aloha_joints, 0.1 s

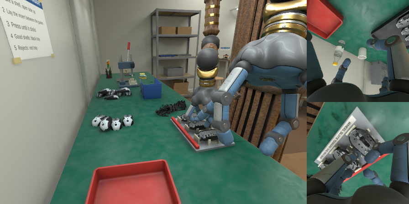R joints -6 -4 -49 91 2 -92 55, 280 128 73, -10 -1 -99, 99 0 -10, 15, tips 0 -1 179, 34 0 132, 0 34 132, -34 0 132. L joints 10 -20 17 126 3 -80 -25, 440 473 248, 38 24 -89, -92 6 -38, 72, tips 0 46 179, 146 0 158, 0 -46 179, -146 0 158. Torso joints 628. Camera 651 644 401, -23 -91 -35, -97 25 -1
[0.171, -0.354, 0.303, 2.201, 0.050, -1.395, -0.442, 0.37, 0.000, 0.046, 0.179, 0.146, 0.000, 0.158, 0.000, -0.046, 0.179, -0.146, 0.000, 0.158, -0.108, -0.067, -0.853, 1.588, 0.030, -1.605, 0.961, 0.08, 0.000, -0.001, 0.179, 0.034, 0.000, 0.132, 0.000, 0.034, 0.132, -0.034, 0.000, 0.132, 0.628]

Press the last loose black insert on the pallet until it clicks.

[0.171, -0.356, 0.303, 2.202, 0.050, -1.393, -0.441, 0.37, 0.000, 0.045, 0.179, 0.145, 0.000, 0.158, 0.000, -0.046, 0.178, -0.146, 0.000, 0.158, -0.145, 0.001, -0.904, 1.540, 0.090, -1.590, 1.030, 0.08, 0.000, 0.000, 0.179, 0.034, 0.000, 0.132, 0.000, 0.034, 0.133, -0.034, 0.000, 0.132, 0.628]
